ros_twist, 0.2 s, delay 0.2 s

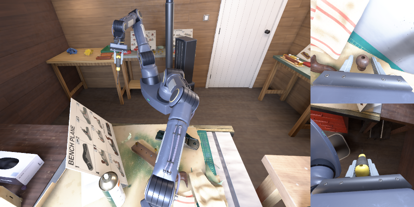R 303 -138 319, 25 7 -97, 92 -34 21, 32. L 413 672 26, 0 -17 -98, 100 3 0, 56. Base. Camera 481 869 670, -32 -74 -59, -90 43 -5

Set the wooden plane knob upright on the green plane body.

right_twist: {linear: {x: 0.000, y: 0.000, z: 0.000}, angular: {x: 0.00, y: 0.00, z: 0.00}}
right_gripper: {position: 0.000}
left_twist: {linear: {x: 0.000, y: 0.001, z: 0.003}, angular: {x: 0.00, y: 0.00, z: 0.00}}
left_gripper: {position: 0.052}
cmd_vel: {linear: {x: 0.000, y: 0.000}, angular: {z: 0.00}}
